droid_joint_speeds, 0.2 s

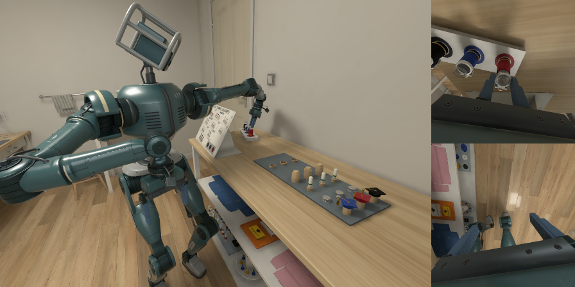R joints 70 48 -74 121 -101 97 -110, 379 -173 108, 0 0 -100, 0 -100 0, 110. L joints 117 68 98 53 -135 -79 -60, -10 741 106, -18 -24 -95, 78 -62 0, 32. Torso joints 359. Base. Camera 833 -378 484, -70 63 -34, 68 73 -5

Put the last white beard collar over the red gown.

[0.00, 0.00, 0.00, 0.00, 0.00, 0.00, 0.00, 0.00, -0.05, 0.04, 0.14, 0.02, -0.02, 0.12, 0.01, 0.78, 0.000, 0.000, 0.000, 0.00]
